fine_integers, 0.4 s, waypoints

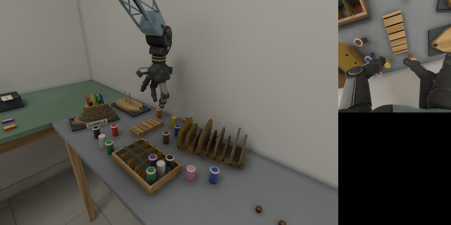R 878 137 149, 1 3 -100, 42 91 3, 46, tips 0 -36 175, 30 125 156, 0 34 178, -30 124 157. Base. Camera 291 -358 477, 72 53 -45, 60 -80 2
87833,13736,14861,6750,30677,504,4608,0,-3578,17546,3034,12527,15636,0,3360,17806,-3034,12433,15723,0,0,0

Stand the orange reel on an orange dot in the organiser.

94894,19053,12469,6551,30660,587,4629,0,-3588,17539,3034,12509,15640,0,3390,17798,-3034,12427,15731,9,0,1
